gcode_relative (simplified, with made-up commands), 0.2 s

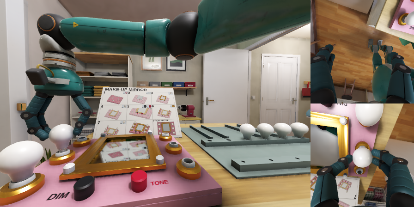R 499 98 103, 0 0 -100, 1 100 0, 42, tips 0 -30 145, 12 29 146, -12 29 147. L 320 301 218, 0 0 -100, 0 -100 0, 126, tips 0 75 145, 12 -74 147, -12 -74 147. Base. Head -20 2. Camera 186 -31 177, 94 -34 -3, -34 -94 0

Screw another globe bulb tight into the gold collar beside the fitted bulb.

T1 G91 G1 X-0.6 Y-0.5 Z-0.1 A-0.1 B-0.1 C8.4 S47.4
T1 M100 (thumb) 0.0 -3.3 0.1
T1 M100 (index) 0.0 3.6 -0.2
T1 M100 (middle) 0.0 3.6 -0.1
